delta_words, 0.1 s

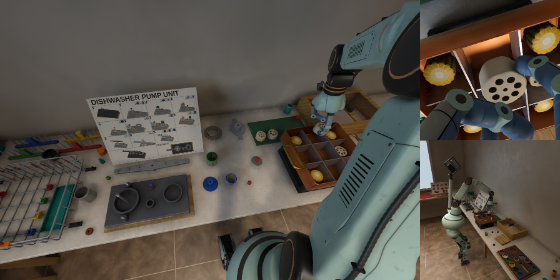R 423 481 409, 16 98 -13, 81 -20 -56, 48, tips 0 29 102, 30 19 151, -28 15 151. Base. Head -10 55. Camera 674, 0 82 57, 100 0 0

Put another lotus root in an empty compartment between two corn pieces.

R left 1 down 4 tipaway 0 close 15t500500500i497500500m503500499 E501500
